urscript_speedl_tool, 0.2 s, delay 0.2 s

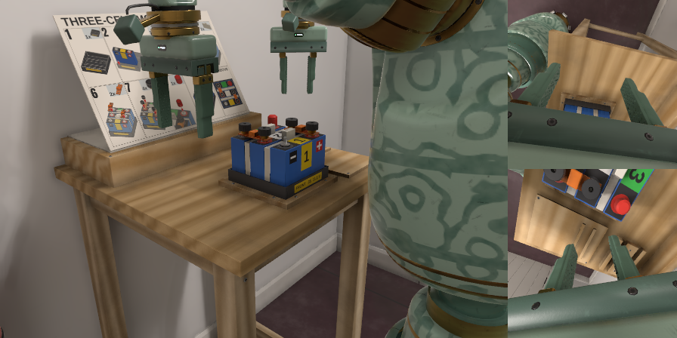R 87 158 870, -1 100 0, -100 -1 5, 42. L -104 153 576, 1 100 -1, -74 1 67, 80. Base. Camera 336, -1 36 93, 100 2 0

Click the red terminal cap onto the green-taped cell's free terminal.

speedl(in_tool([-0.109, -0.185, -0.017, 0.00, 0.00, 0.00]), a=5) # right
rq_move(69) # right
speedl(in_tool([0.000, 0.000, 0.000, 0.00, 0.00, 0.00]), a=5) # left
rq_move(70) # left
set_base([0.000, 0.000, 0.00])
